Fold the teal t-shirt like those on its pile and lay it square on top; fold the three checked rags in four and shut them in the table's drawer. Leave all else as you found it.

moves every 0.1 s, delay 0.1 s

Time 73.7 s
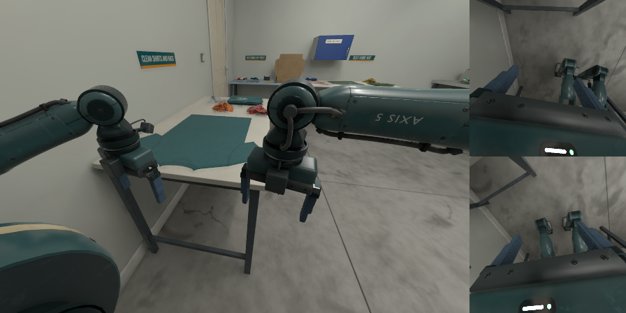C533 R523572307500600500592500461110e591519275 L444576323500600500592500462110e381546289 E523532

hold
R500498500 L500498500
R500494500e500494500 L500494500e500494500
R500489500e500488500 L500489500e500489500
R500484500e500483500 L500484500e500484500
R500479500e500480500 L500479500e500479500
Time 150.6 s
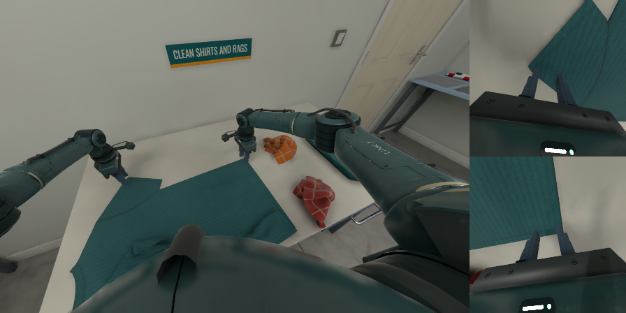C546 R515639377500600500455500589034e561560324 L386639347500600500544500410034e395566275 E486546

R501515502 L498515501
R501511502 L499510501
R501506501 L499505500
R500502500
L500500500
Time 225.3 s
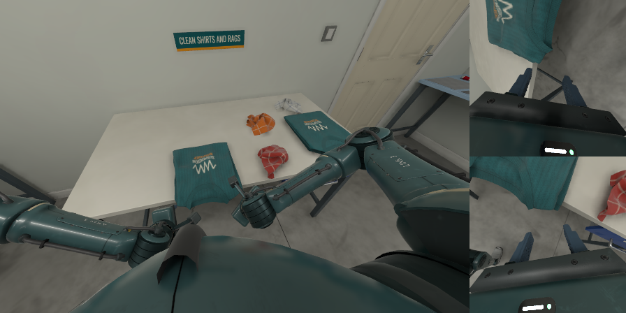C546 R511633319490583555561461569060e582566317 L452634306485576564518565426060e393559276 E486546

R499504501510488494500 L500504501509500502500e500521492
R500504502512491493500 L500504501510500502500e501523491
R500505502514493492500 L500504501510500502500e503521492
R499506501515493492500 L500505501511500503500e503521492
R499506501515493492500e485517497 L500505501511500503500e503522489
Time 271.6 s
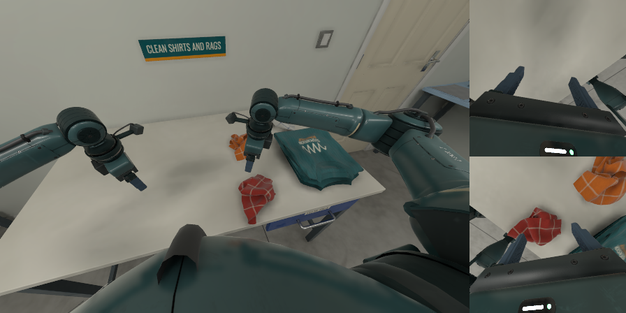C546 R517603343496598517527485595090e591555315 L424603324496599517570515430089e377557257 E486546

B501522500
B501520500
B501518500
B501516500
B501514500
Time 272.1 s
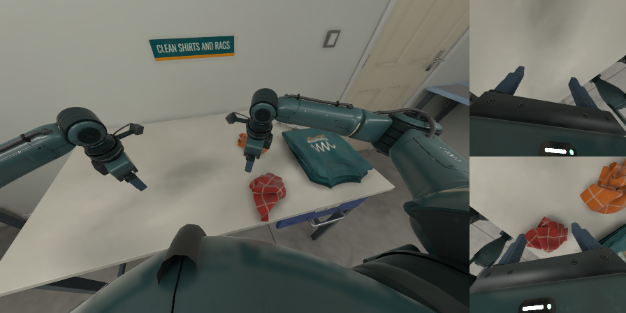C546 R517603343496598517527485595090e592555316 L424603324496599517570515430089e379557258 E486546

B501512500
B501509500
B500507500
B500505500
hold
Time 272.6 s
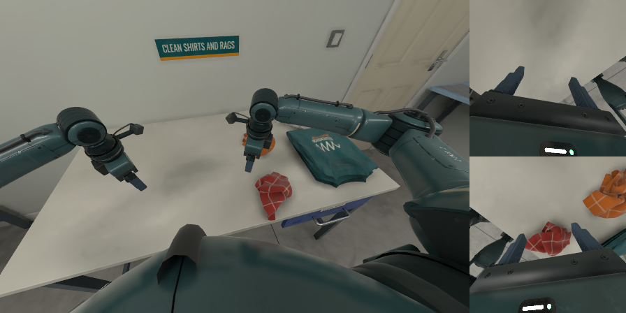C546 R517603343496599517527485595090e592555316 L424603324496599517570515430089e379557258 E486546

hold
hold
hold
hold
R504503502499498500496 L499499497501498498497
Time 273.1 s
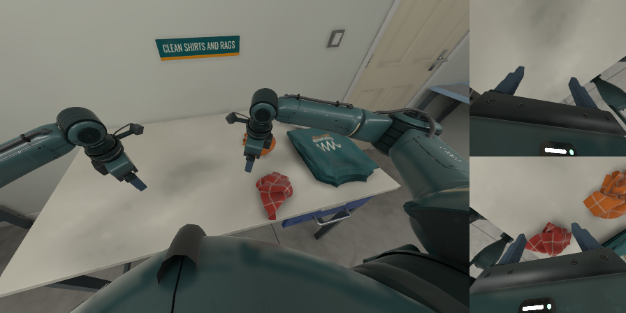C546 R517603343496598517527485595090e592555316 L424603324496599517570515430089e378557258 E486546

R508506504499496499489 L498498494502496496500
R512508506498494499500 L497498490504494495495
R515510508498492499492 L496498487505493493490
R519513509498490499500 L495497485505492492500
R520514509497490498492 L495496484505491491493
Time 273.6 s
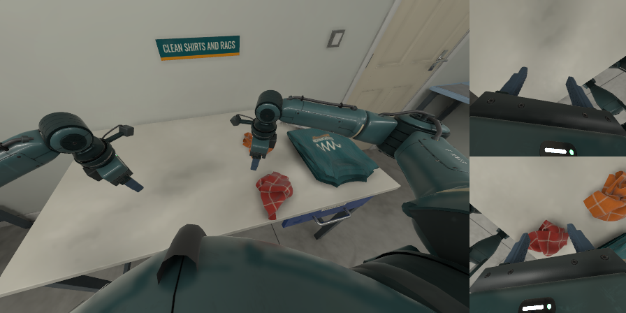C546 R522606346495599514518487597071e595556314 L423602321502598522576513437076e375557250 E486546

R520514510497490498500 L495496484505491491500
R520514510497489498492 L494496484506491491494
R521514510497489498500 L494496485506490491500
R520513510497490498492 L495497484505490491494
R520513510497490498500 L495496485505491491500
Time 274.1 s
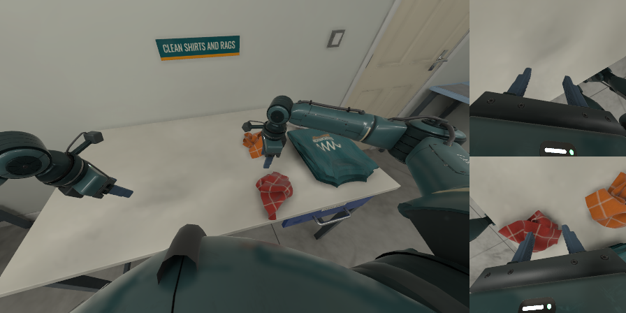C546 R533613351497600507498493600055e600557310 L420600312512593533587505452063e369554233 E486546

R520513510498490498493 L494496485506491491495
R519513510498490498500 L494496485506491491500
R517512509498491499496 L495496486505492492500
R514510507498493499500 L496497490503494494500
R511507505498495499500 L497498493502496496500
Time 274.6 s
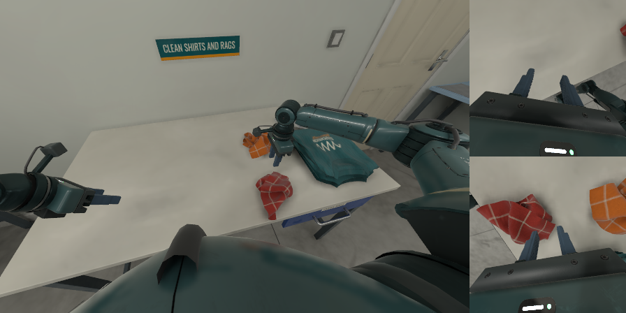C546 R543620356499600502480498598036e602558309 L417598304520587545594495467052e368547215 E486546

R506504503 L498499496502497497500
L499500498501499499497
hold
hold
hold
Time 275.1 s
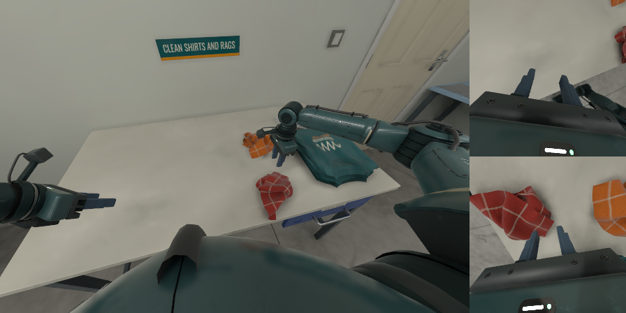C546 R546622357500600500476500597036e602558308 L416597302522585548595492471049e368544210 E486546

hold
E505498
E519493
E531488
E531488
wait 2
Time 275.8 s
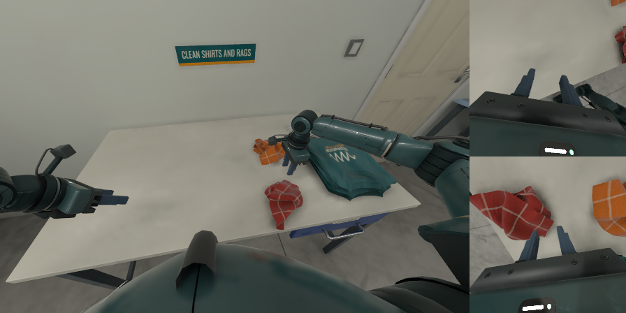C544 R558623352500600500485500599036e609559298 L423598310526585546592492462049e367545222 E491544

hold
hold
hold
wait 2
R501504501498499500500
R501508502495498500505
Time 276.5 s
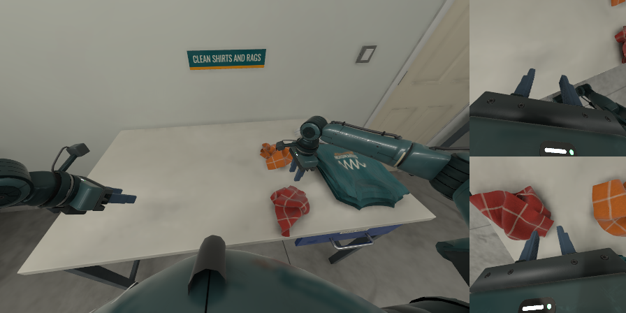C543 R562623350500600500488500599036e612559294 L426598312528585545591492459049e367545227 E493543

R502513503493497499500
R503516504491496499508
R503519503489496499500
R503521502489496499500
R502522500491497499500e483506510
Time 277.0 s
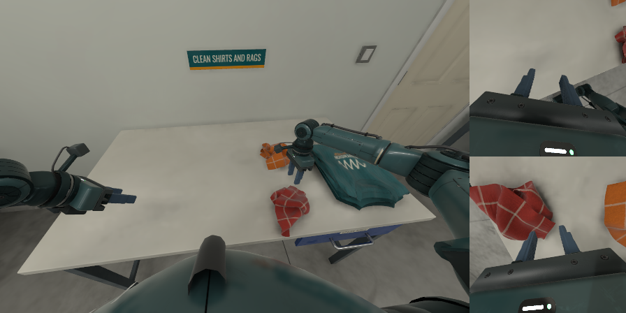C543 R564631352501599483482517597044e605562299 L426598312528585545591492459049e367545227 E493543

R501522499494498499500
R501521500
R501520499
R500516499500500500500
R499512498
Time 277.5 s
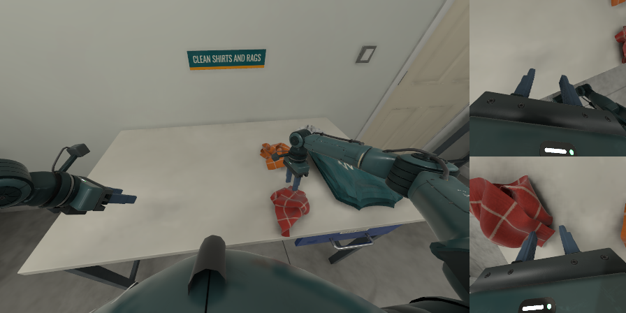C543 R565643351503597476480524595044e599567302 L426598312528585545591492459049e367545227 E493543

R500506499
hold
hold
hold
R500500500500500500491
hold
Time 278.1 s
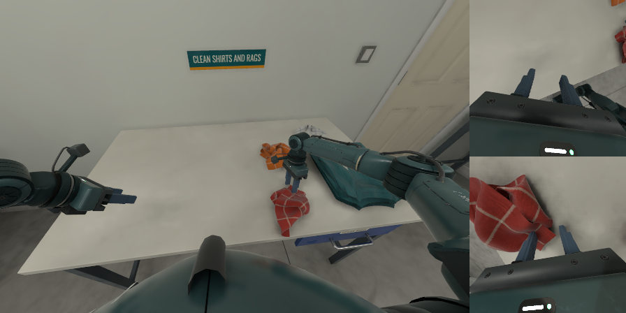C543 R565645351503597476480524595044e598568302 L426598312528585545591492459049e367545227 E493543

hold
hold
R500500499500500500490
hold
R500500498500500500490
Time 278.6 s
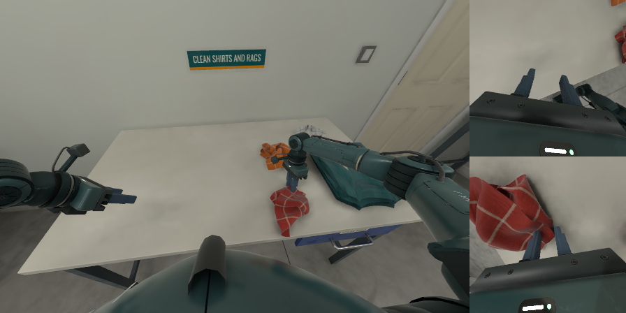C543 R565645351503597476480524595027e598568302 L426598312528585545591492459049e367545227 E493543

R500500498500500500490
R500500498500500500491
R500500498500500500492
hold
R500500500500500500495
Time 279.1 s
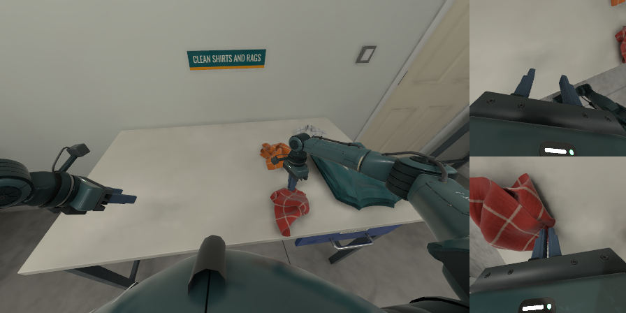C543 R565645350503597476480524595005e599568301 L426598312528585545591492459049e367545227 E493543

R500500500
hold
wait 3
R500493500502500500500
R500485499504501501500
R499477499506502501500
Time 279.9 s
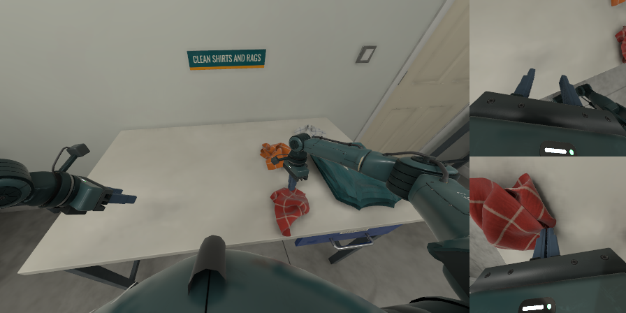C543 R565644349503597477480523595002e600568301 L426598312528585545591492459049e367545227 E493543

R499472498507503500500
R498467499509503500500
R498464499509503501500
R497463499508503501500
R496463499507503501500e512483494
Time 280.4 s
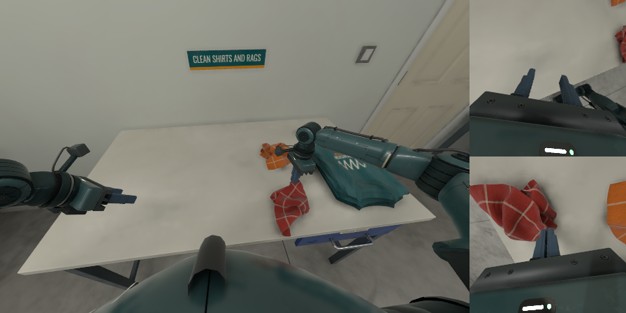C543 R564631349502599490484510598002e609561296 L426598312528585545591492459049e367545227 E493543

R495464499507503501500
R494465500507502501500
R492464500507502502500
R491464500507503502500
R490464500507503501500
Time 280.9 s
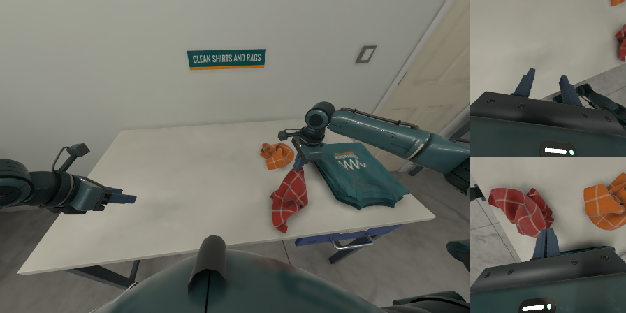C543 R561609349499600505489495599002e614554293 L426598312528585545591492459049e367545227 E493543

R489464501507502501500
R488464501507502501500
R487465501506503501500
R487467501506503501500
R488470502506502501500e495487506
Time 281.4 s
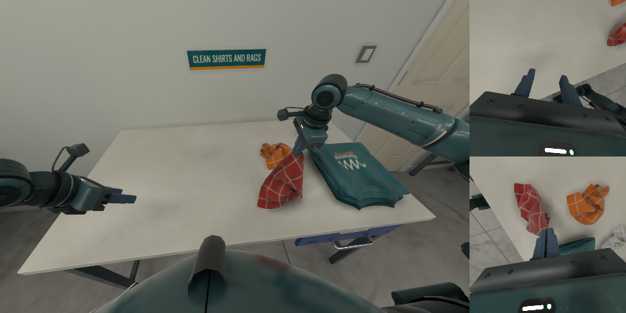C543 R555590349498598518494482598002e614549294 L426598312528585545591492459049e367545227 E493543

R490476501505501501500
R492482501504501501500
R496490501
hold
hold
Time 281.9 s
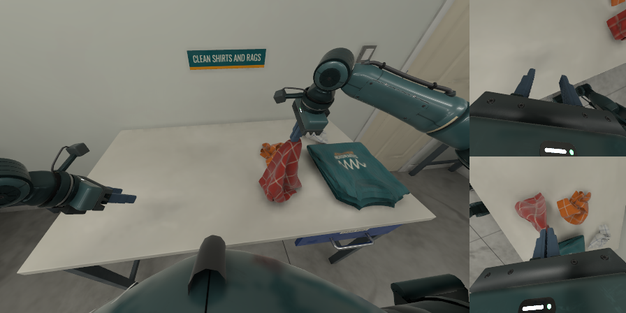C543 R550578350497597526497474597002e612544296 L426598312528585545591492459049e367545227 E493543

hold
hold
hold
hold
hold
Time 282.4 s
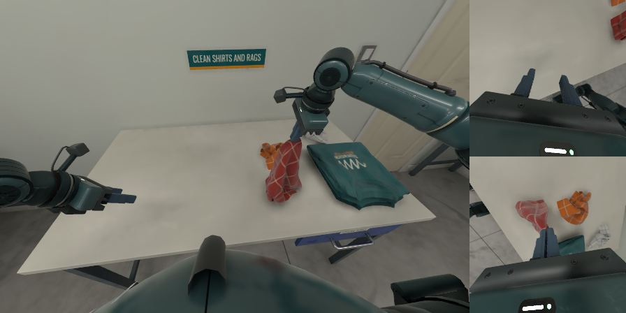C543 R550578350497597526497474597002e612544296 L426598312528585545591492459049e367545227 E493543

hold
hold
hold
hold
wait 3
R498492501502500500500
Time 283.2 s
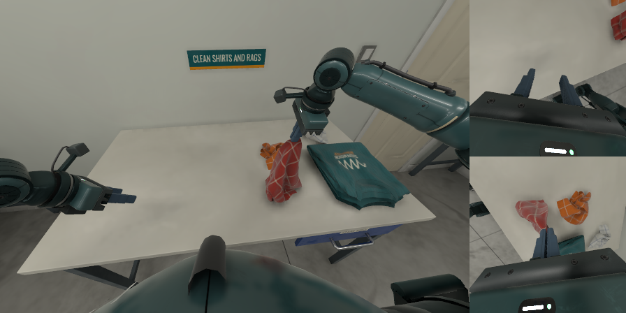C543 R550578350497597526497474597002e612544296 L426598312528585545591492459049e367545227 E493543

R496483502503500500500
R493474503504499500500
R491469503505499500500
R488466504506499500500
R486464505507499500500
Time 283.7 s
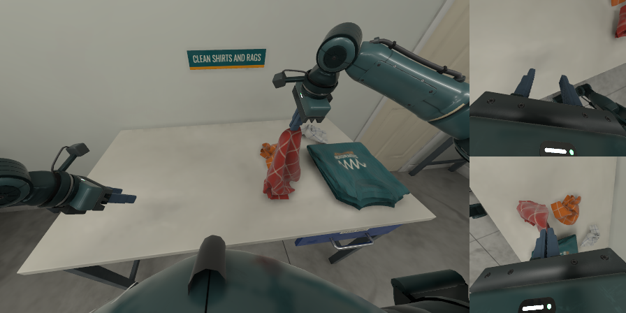C543 R547566351496595532496468595002e610541298 L426598312528585545591492459049e367545227 E493543

R484464505508499500500
R483466505507499500500
R481468505507499501500
R480470505507498501500
R479472504507498500500e485483507
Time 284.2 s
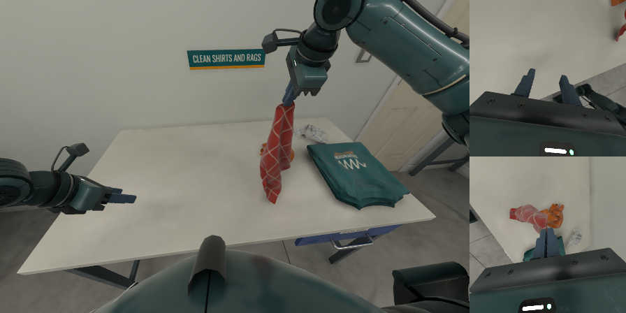C543 R538548354495590544495456590002e603533303 L426598312528585545591492459049e367545227 E493543

R478473504507499500500
R477476504506499500500
R475477503505499500500
R472478504505499500500e478478505
R470479504505499500500e478475503
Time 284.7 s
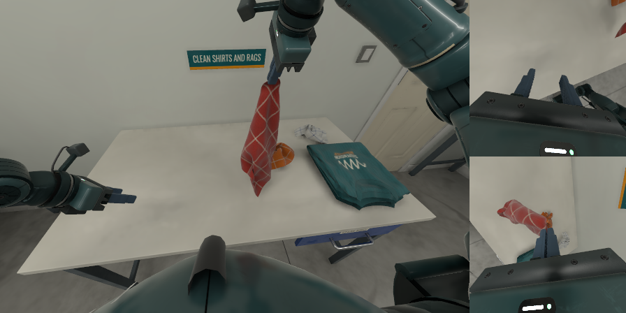C543 R526536356494585552492448585002e593525308 L426598312528585545591492459049e367545227 E493543

R468481504505499500500e475480504
R467483504504499501500e471485505
R466485504504499501500
R468487503504499500500
R474490502504499500500
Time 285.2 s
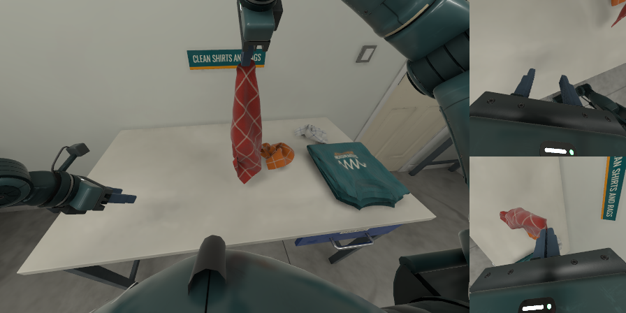C543 R510526358493581558491441581002e579515310 L426598312528585545591492459049e367545227 E493543

R481493502
R490496501
R496499500501500500500
R500500500
hold
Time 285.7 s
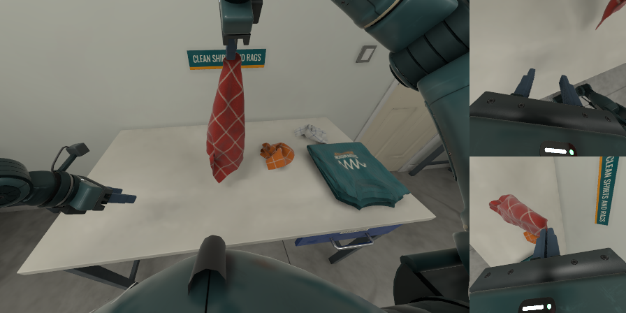C543 R501523359493579561491438578002e571512311 L426598312528585545591492459049e367545227 E493543

hold
hold
hold
hold
hold
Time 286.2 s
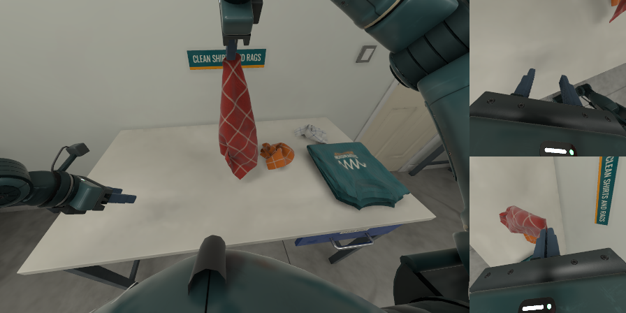C543 R501523359493579561491438578002e571512311 L426598312528585545591492459049e367545227 E493543

hold
hold
hold
hold
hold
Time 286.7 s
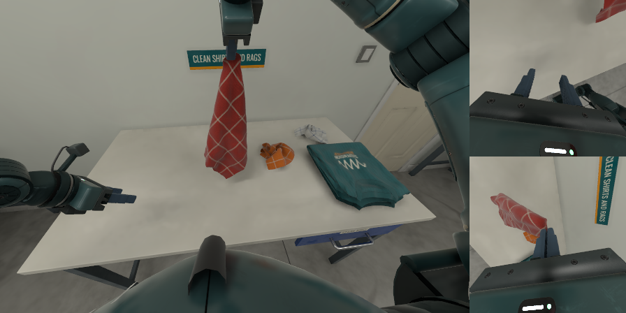C543 R501523359493579561491438578002e571512311 L426598312528585545591492459049e367545227 E493543

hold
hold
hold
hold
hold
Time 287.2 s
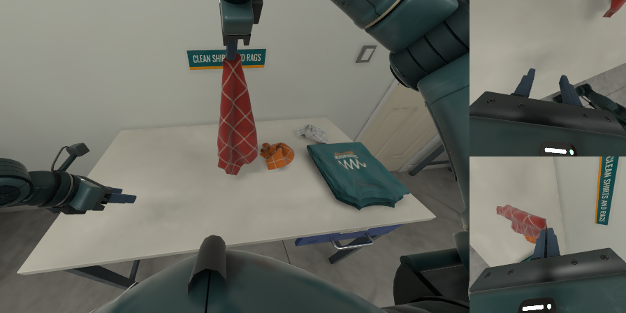C543 R501523359493579561491438578002e571512311 L426598312528585545591492459049e367545227 E493543

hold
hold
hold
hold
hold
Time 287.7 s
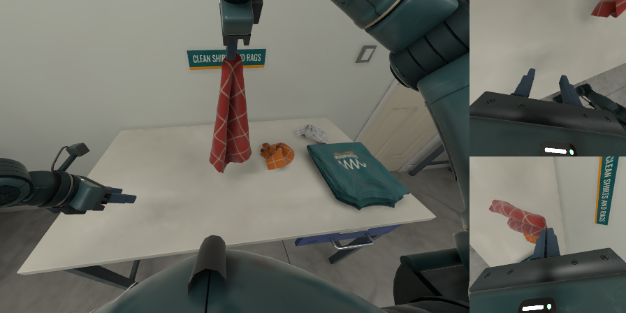C543 R501523359493579561491438578002e571512311 L426598312528585545591492459049e367545227 E493543

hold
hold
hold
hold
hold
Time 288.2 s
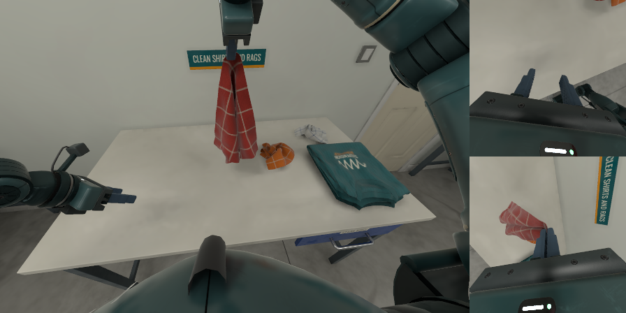C543 R501523359493579561491438578002e571512311 L426598312528585545591492459049e367545227 E493543

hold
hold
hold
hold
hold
